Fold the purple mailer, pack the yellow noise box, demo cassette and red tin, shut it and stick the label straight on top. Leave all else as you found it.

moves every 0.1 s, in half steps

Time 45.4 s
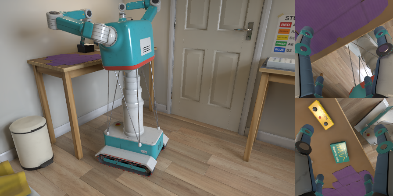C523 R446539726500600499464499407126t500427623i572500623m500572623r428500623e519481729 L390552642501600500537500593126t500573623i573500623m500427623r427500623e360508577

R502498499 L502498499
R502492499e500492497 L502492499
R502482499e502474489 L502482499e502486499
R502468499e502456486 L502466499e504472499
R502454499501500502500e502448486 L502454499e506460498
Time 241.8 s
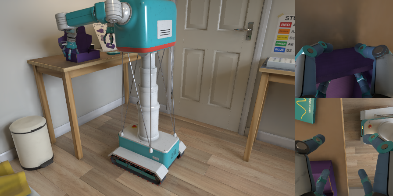C523 R427555681500600500510500401090t500449623i552500623m500552624r448500623e487508721 L352575640476596517404479481059t500536623i536500623m500464623r464500623e380509562

L506460488486500481500i516500500m500484500r484500500
L509454488481502474500
L508450487481502474500
L504458482483500478500
L493472470489500486500
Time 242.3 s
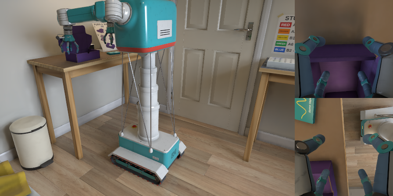C523 R427555681500600500510500401090t500449623i552500623m500552624r448500623e487508721 L353564636496600502401497484089t500551623i551500623m500449623r449500623e381503568

L482484463495500494500
L481502464
L486516475
L493522488500500500500
L498520494
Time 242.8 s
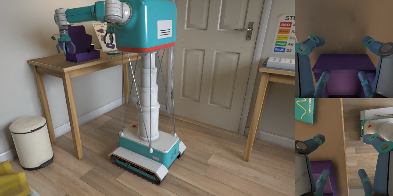C523 R427555681500600500510500401090t500449623i552500623m500552624r448500623e487508721 L349565629499600500401500484091t500551623i551500623m500448623r449500623e380504564

L500522497
L500526497
hold
L499524496
Lm500502502
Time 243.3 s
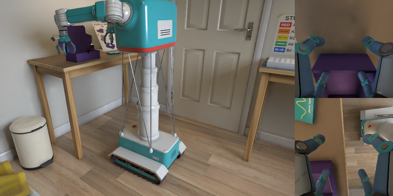C523 R427554681500600500510500401090t500449623i552500623m500552624r448500623e487508721 L349566629501600502401501484091t500551623i551500623m500447622r449500623e380504564

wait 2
Lm500503502r499500501
R500498503 L502520496
R511498512500502500500 L501508494495502504500m500503503
R525498524500504500500 L504490492495506504500
R543498540500506500500 L514470479496510505500m500503502
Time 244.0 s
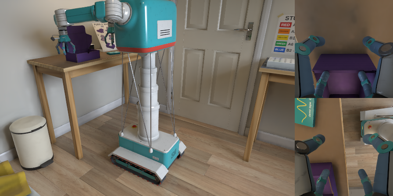C523 R429555684500600500509500400090t500449623i552500623m500552624r448500623e490508723 L350565629502600501401502486090t500551623i551500623m500448624r448500623e380504563

R558496554500506500500 L528452464498512504500
R567496559500506500500 L540452447500512503500m500500499r501500500
R567496559500508500500 L548464437498512501500m500499499
R553498548499506498500 L541478444498510501500
R536498531499504498500 L530484463500508500500m500498499
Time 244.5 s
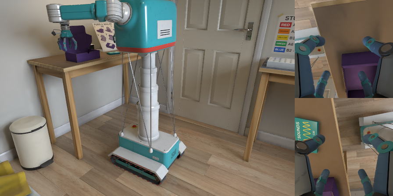C523 R445554699500600500503500400090t500449623i552500623m500552624r448500623e509507731 L359556616499600500400499496089t500551623i551500623m500449624r448500623e376498546

R516498515 L514492482m500499499
R506498505 L505496494
hold
hold
B504500504
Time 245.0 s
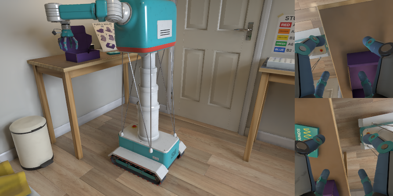C523 R447554701500600500502500400090t500449623i552500623m500552624r448500623e511506732 L361555614499600500400499498090t500551623i551500623m500448623r448500623e376498543

B517500517
B532501534
R491502502 L493504500 B541502544
R493500500 L496502498 B540502543
B531503529
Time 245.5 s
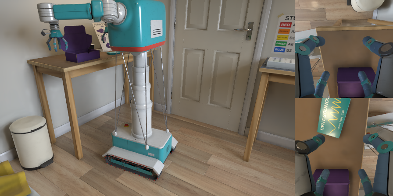C523 R416555702501600500516500401090t500449623i552500623m500552624r448500623e480506741 L344555603500600500401500484090t500551623i551500623m500448623r448500623e370498536

B515504505
R512494499 L508492501
hold
hold
hold
